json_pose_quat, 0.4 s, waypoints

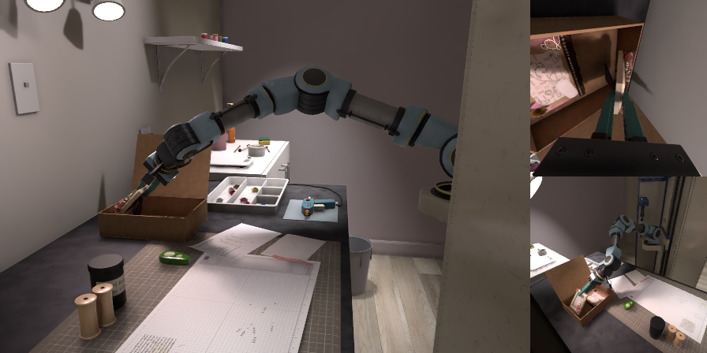R 868 -556 868, 34 -68 -65, 60 -37 71, 13. Camera 949 588 1192, -35 -90 -25, -93 36 0
{"arm": {"position": [0.868, -0.556, 0.868], "rotation": [0.420, 0.827, 0.374, 0.019], "gripper": 0.013}}

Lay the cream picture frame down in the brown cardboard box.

{"arm": {"position": [0.855, -0.548, 0.847], "gripper": 0.009}}
